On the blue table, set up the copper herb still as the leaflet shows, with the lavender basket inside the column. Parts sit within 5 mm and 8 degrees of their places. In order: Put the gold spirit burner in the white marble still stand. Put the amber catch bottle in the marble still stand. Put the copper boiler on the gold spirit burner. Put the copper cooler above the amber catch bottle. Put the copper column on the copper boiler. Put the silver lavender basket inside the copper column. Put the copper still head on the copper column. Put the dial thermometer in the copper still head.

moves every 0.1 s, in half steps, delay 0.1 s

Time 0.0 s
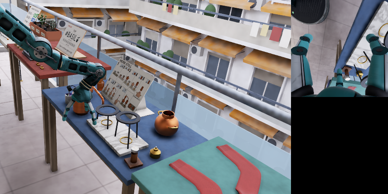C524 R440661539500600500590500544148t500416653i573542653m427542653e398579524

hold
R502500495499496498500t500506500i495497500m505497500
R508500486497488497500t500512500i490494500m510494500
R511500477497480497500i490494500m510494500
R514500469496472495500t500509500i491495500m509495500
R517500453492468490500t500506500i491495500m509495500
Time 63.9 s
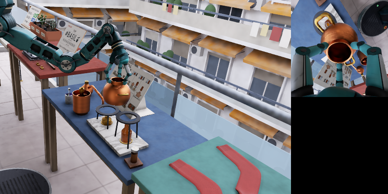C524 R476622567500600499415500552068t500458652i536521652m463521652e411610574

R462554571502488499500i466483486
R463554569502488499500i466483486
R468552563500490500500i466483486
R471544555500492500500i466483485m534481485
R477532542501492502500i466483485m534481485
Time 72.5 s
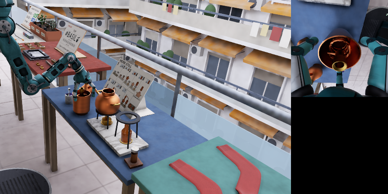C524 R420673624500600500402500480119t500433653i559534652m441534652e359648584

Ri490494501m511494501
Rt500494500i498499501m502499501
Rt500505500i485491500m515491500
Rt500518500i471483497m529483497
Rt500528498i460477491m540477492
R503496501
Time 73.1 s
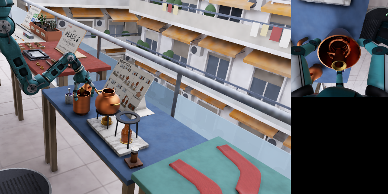C524 R420673624500600500402500480104t500439653i551530653m448530652e359648584

R503478503
R508456505
R531438521502500499500
R553428534
R568424541500502500500
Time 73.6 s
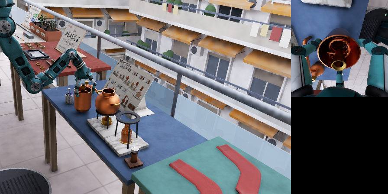C524 R425663627500600500402500480103t500439653i551529653m448530653e368643591

R576428540
R584428531499504498500
R588428519501508497500
R587426504502512499500
R586426492502512499500
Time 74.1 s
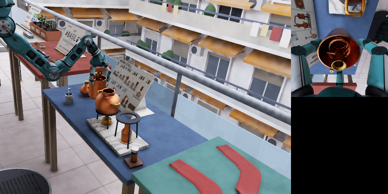C524 R447645635500600500401500485103t500439653i551529653m448530653e389626602

R585428475501514497500
R582432463499516498500
R578438452499518498500
R579442441501520497500
R578452433501520497500
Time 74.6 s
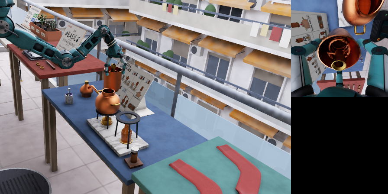C524 R469628626500600500400500500103t500439653i551529653m448530653e406607601

R576456428500520500500
R569458421500520500500
R560458414499522498500
R547464406499522498500
R534468400499522498500
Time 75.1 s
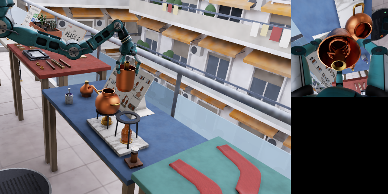C524 R488617605499600500402499520103t500439653i551529653m448530653e417591590

R521476394499522498500
R511484390499522498500
R504496388499522498500
R498508390500522500500
R497518393500522500500
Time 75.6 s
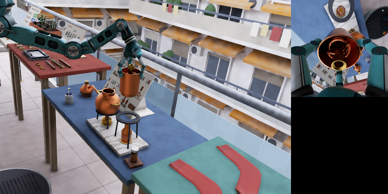C524 R493615575500600500408500539103t500439653i551529653m448530653e420591575

R501526397500522500500
R509536414500518500500
R512544434498512501500
R513538455497508499500
R511528472499506498500
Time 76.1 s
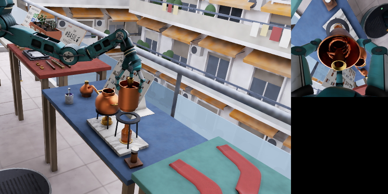C524 R495625552499600500416499554103t500439653i551529653m448530653e419593564

R506512487
hold
R498494501
hold
hold
hold
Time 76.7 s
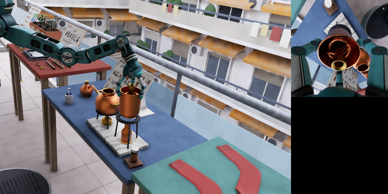C524 R496628549500600500417500555103t500439653i551529653m448530653e419593563

Ri463477491
R496494501
Ri463477491
Ri463477491
Ri463477491
Rt500526497i463477491
Ri463477491
R497500499498502501500i463477491
R496508499i463477491
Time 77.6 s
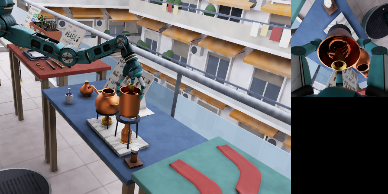C524 R496628549500600499417500556103t500440653i551529653m448530653e419593563

R496512501497500499500i463477491
R496512501i463477491
R498514501i463477491
R498518501i463477491
R498518501i463477491
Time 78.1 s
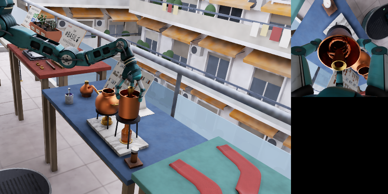C524 R495634550500600498417501556103t500440653i551529653m448530653e418597563

R498516501i463477491
R497510499i463477491
Ri463477491
Ri463477491
Ri463477491
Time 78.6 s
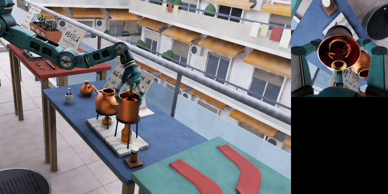C524 R495636549500600499417501556103t500440653i551529653m448530653e417598563

R500500500t500519499i472482495m529483496
R500496500t500507500i490494500m510494500
Rt500499500i501500500m499500500
R500494500t500499500
Rt500498500i501501500m499501500
Rt500498500i501501500m498501500
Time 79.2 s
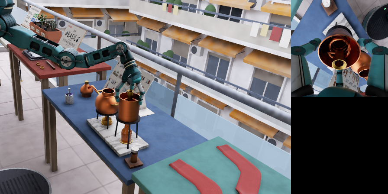C524 R495635549500600498417501556108t500437653i553531653m446531653e418598563

Rt500494500i504502500m495503500
Rt500493500i507504500m493504500
Rt500495500m495503500
R500504500i504502500
hold
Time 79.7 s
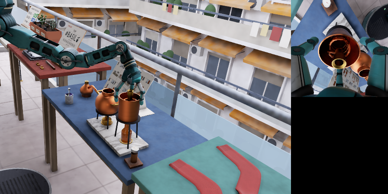C524 R495635549500600498417501556122t500430653i560535653m440535653e418598563

hold
hold
hold
R500478500
R501452502
R499424504
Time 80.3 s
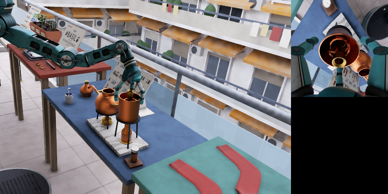C524 R496629550500600498417501556122t500430653i560535653m440535653e418596563

R498414511500498500500
R494426543500490500500
R488452577501482502500
R470484594501480502500
R454508596500478500500
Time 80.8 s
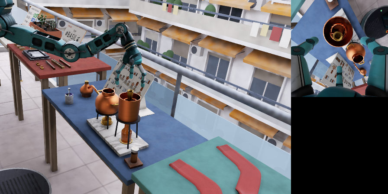C524 R491616566501600499411501545122t500430653i560535653m440535653e420592570

R446520590500478500500
R442522587501478502500
R441524588501480502500
R441526588501480502500
R441526588501478502500
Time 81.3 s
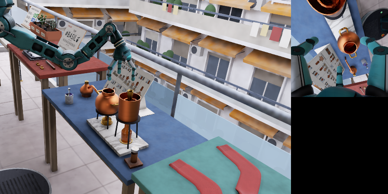C524 R475622590501600499403502526122t500430653i560535653m440535653e411608583

R442524587501478502500
R442524587501478502500
R442526587501478502500
R441526588501478502500
R441524588501480502500
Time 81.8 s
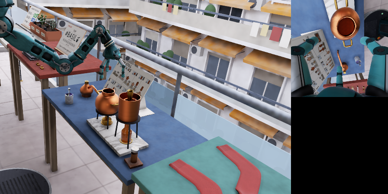C524 R461628612501600499400501507122t500430653i560535653m440535653e401618595

R442524587501480502500
R442524587501478502500
R442524587501478502500
R441526588500478500500
R441524588500478500500
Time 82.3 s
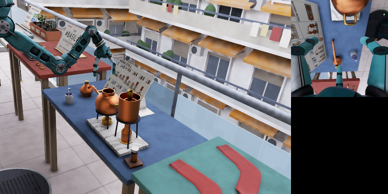C524 R445635635501600499401500487122t500430653i560535653m440535653e389623606

R442524587503478501500
R442524587503480501500
R442526585501480502500
R440524586500478500500
R441524588502478499500
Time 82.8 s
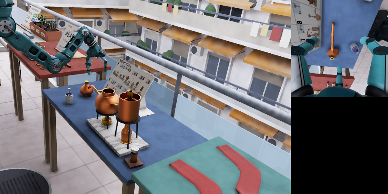C524 R429642659500600499405500467122t500430653i560535653m440535653e379625615

R442524587502478499500
R442524587503478501500
R441524588501478502500
R442524587500480500500
R442524587502480499500
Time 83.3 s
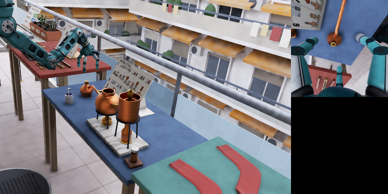C524 R413648683500600499414499449122t500430653i560535653m440535653e370622624

R444524585503478501500
R449520576503480501500
R457516563502484499500
R467514548502488499500
R477510536502492499500
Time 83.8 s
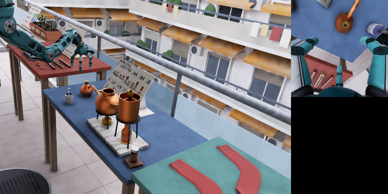C524 R401654702500600499424499436122t500430653i560535653m440535653e364616632

R488504519
hold
hold
hold
hold
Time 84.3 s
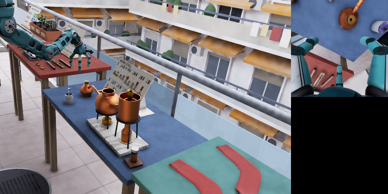C524 R399654704500600500425500434122t500430653i560535653m440535653e363615634

hold
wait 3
B503500500
B512500500
R503500501 B524500500
B536500500
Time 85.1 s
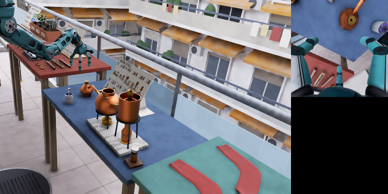C524 R401653706501600500425501434122t500430653i560535653m440535653e367615637

B547500500
B555500500
R503502501 B561500500
B564500500
B564500500
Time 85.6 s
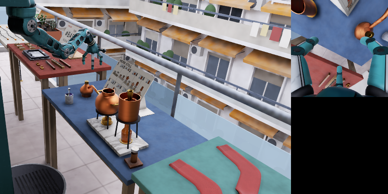C524 R424654724500600500424500434122t500430653i560535653m440535653e390615655

B561500500
B557500499
B549500499
B539500500
B528500500
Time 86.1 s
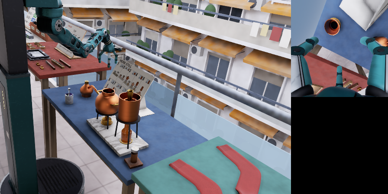C524 R450655744500600500424500435122t500430653i560535653m440535653e413615673

B515500500
hold
hold
hold
hold
